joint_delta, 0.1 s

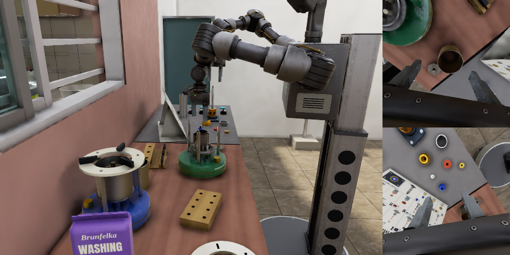R joints 132 39 -126 107 -74 28 77, 500 -329 312, 0 0 -100, -96 27 0, 56. L joints 106 -5 -111 85 -69 19 43, 512 -15 178, -1 0 -100, 69 -72 -1, 95. Torso joints 660. Base. Camera 219 1224 542, 25 -92 -31, -97 -26 0

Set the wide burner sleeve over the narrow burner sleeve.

R500499501500500500501500 L454464483463521467497500 B500500500
